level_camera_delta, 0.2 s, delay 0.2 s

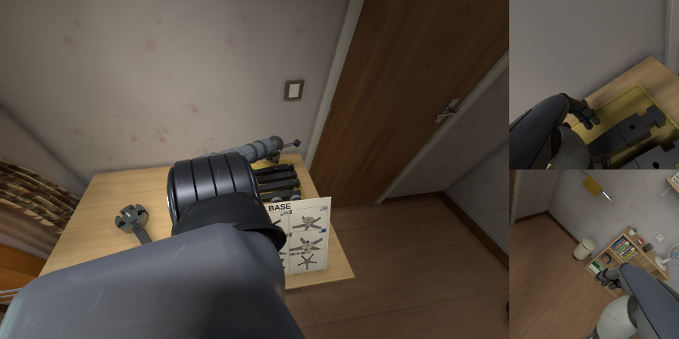R 490 237 -245, 0 100 0, 95 0 32, 96, tips 15 -12 123, 21 106 124, 4 106 125, -13 107 122, -28 104 102. L 105 712 683, 11 99 -9, 14 -11 -98, 43, tips 15 -18 125, 23 -76 125, 7 -76 125, -10 -40 66, -21 -39 59. Base. Head 72 48. Camera 786, 0 74 67, 100 0 0

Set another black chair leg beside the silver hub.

R500500500 L501530501501500499499t500500500i500501500m500500500r500500500l500500500 B500500500
